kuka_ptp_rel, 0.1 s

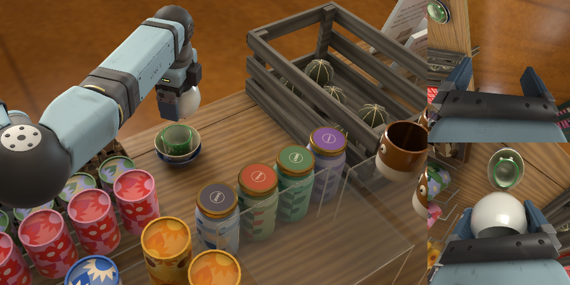R joints 69 71 -78 111 81 -85 91, 515 -441 211, 0 0 -100, 79 62 0, 87. L joints 110 11 -86 92 -70 97 -97, 510 -45 498, 0 0 -100, 0 100 0, 94. Torso joints 249. Camera 202 -1112 842, 35 60 -72, 85 -52 -2

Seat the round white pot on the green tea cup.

R: PTP_REL {A1 -1.29, A2 -1.21, A3 -0.55, A4 -0.34, A5 -1.39, A6 1.21, A7 1.04}
R: GRIP(77.2)
